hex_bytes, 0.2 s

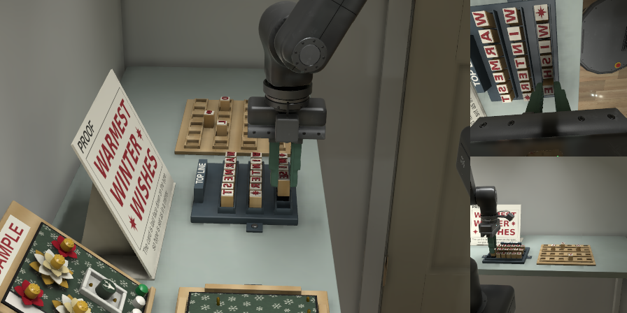R 78 540 1041, 0 100 0, 100 0 -3, 17. Base. Camera 597, 0 44 90, 100 -1 0

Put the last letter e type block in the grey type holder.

806800863800800800E8D800800800
